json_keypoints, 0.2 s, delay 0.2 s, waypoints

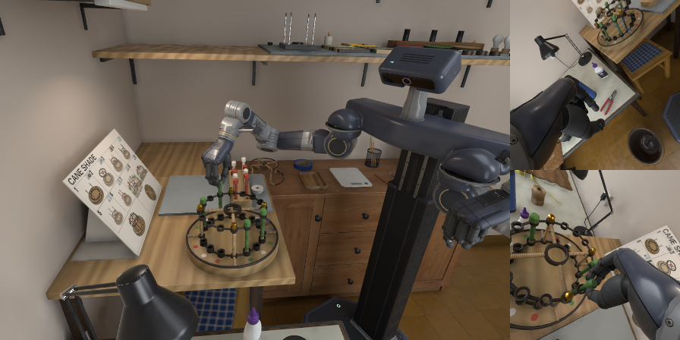R 536 -282 175, 2 4 -100, 92 40 3, 11, tips 15 33 124, 24 60 125, 6 58 125, -10 43 56, -22 42 51. L 248 299 231, 0 -1 -100, -82 57 0, 7, tips 15 -31 125, 15 -62 125, 6 -44 74, -10 -41 66, -21 -39 59. Base. Camera 892 497 639, -48 -76 -44, -85 52 3
{"right": {"points": [534.0, -286.6, 295.3, 522.2, -288.2, 174.9, 550.5, -276.0, 175.9], "thumb": [14.6, 33.3, 124.1], "index": [23.6, 60.2, 125.3], "middle": [6.0, 58.2, 125.1], "ring": [-10.1, 43.5, 55.7], "little": [-22.0, 41.9, 51.0]}, "left": {"points": [248.5, 299.6, 351.5, 237.4, 306.6, 231.5, 259.4, 291.2, 231.5], "thumb": [15.0, -31.1, 124.5], "index": [15.3, -62.3, 125.4], "middle": [6.5, -43.6, 74.4], "ring": [-10.2, -40.5, 65.8], "little": [-21.5, -38.7, 59.2]}, "base": [0.0, 0.0, 0.000]}

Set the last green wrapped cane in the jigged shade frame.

{"right": {"points": [536.3, -283.2, 277.8, 527.2, -286.9, 157.7, 545.5, -279.0, 157.8], "thumb": [15.3, 45.5, 120.1], "index": [22.6, 53.1, 123.3], "middle": [5.9, 53.0, 122.2], "ring": [-10.2, 43.7, 55.5], "little": [-21.4, 41.0, 51.8]}, "left": {"points": [248.3, 300.5, 351.4, 236.6, 306.7, 231.4, 259.3, 291.1, 231.5], "thumb": [15.0, -31.6, 124.9], "index": [14.8, -62.6, 125.4], "middle": [6.5, -43.7, 74.5], "ring": [-10.3, -40.8, 65.6], "little": [-21.2, -38.8, 59.2]}, "base": [0.1, 0.0, 0.001]}
